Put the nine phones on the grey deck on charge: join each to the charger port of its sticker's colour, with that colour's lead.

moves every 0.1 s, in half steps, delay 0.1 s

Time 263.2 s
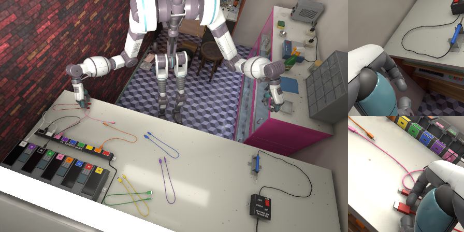C560 R350778435510599499495500400010t524537633i526580635m508554593e418756536 L659727401500600500446500584002t524458633i527425635m509446593e631739514

hold
hold
hold
hold
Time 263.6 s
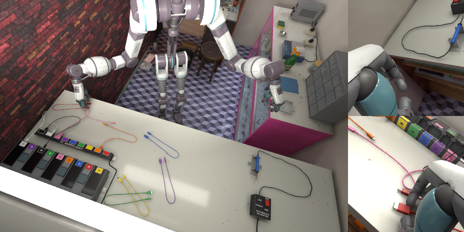C560 R350778435510599498494499400009t524537633i526579635m508554593e419756535 L659727401500600500446500584002t524458633i527425635m509446593e631739514

Rt500503500i500497501
Rt500502500i500499500m500500499
Rt501506498i501495498m500500496
Rt501509496i501491496
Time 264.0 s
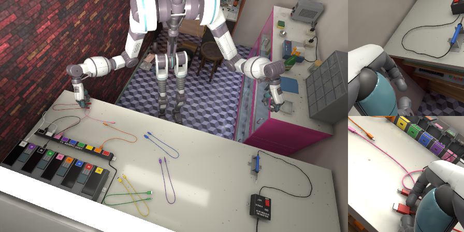C560 R350778435510599498494499400007t524539633i526578635m508554593e419756535 L659727401500600500446500584002t524458633i527425635m509446593e631739514

Rt501510496i501490497m500500496
Rt501507497i501492498m501500496
Rm501500496
R502514501m500500496
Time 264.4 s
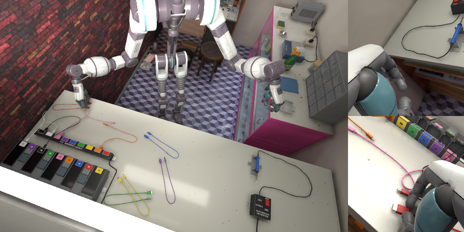C560 R350778435510599498494499400001t525543632i527575633m508554587e418756535 L659727401500600500446500584002t524458633i527425635m509446593e631739514

Rt500505498i501494498m500500496
Rt500503499i501496499m500500496
Rt500502500i500497500m500500496
Rt500501500i500499501m500501497
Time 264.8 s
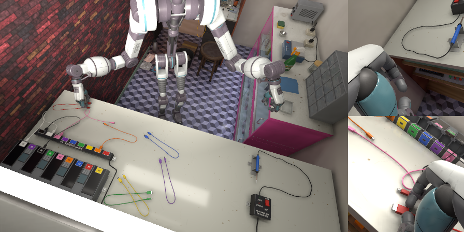C560 R350778435510599499494499400001t525543632i527575633m509554582e418756535 L659727401500600500446500584002t524458633i527425635m509446593e631739514

Rt500499500i500500501m500501499
Rt500499501m500500502
Rt500498501i500501501m500500504
Rt500500501m500499505
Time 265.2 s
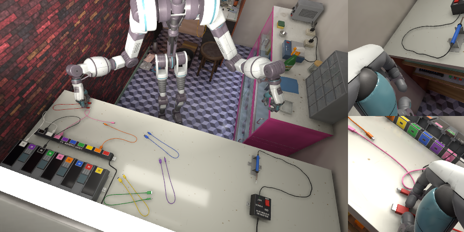C560 R350778435510599498494499400002t525542632i527574634m509555581e418756535 L659727401500600500446500584002t524458633i527425635m509446593e631739514

R504510499m500500505
R502502499i500499501m500500504
Rt500504499i500497499
Ri501496499m500499500
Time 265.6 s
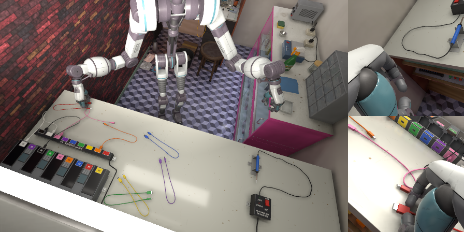C560 R350779435510599500494500400003t524542632i527575634m509555586e418756535 L659727401500600500446500584002t524458633i527425635m509446593e631739514

R500502500t501505498i501496498m500500498
R500500500i501495498
R500494500t501506498m500501498
R500486500i501494498m500500498
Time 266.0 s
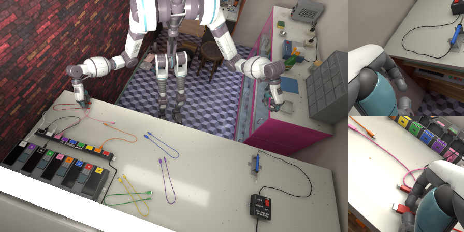C560 R350779435510599500495501400001t524543632i527574634m509555585e418756535 L659727401500600500446500584002t524458633i527425635m509446593e631739514

R500470500t500504499i500496499m500500496
R500458500
R500466500m500500497
Rt501505499i501495498m500501497
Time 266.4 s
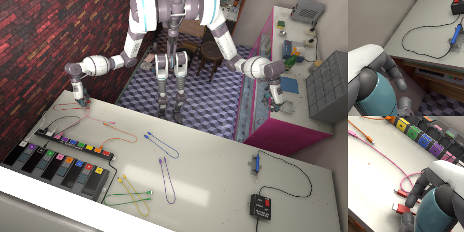C560 R350772435510599500495501400001t524543633i527574635m509555581e415755535 L659727401500600500446500584002t524458633i527425635m509446593e631739514

hold
hold
R494480500
R487454500
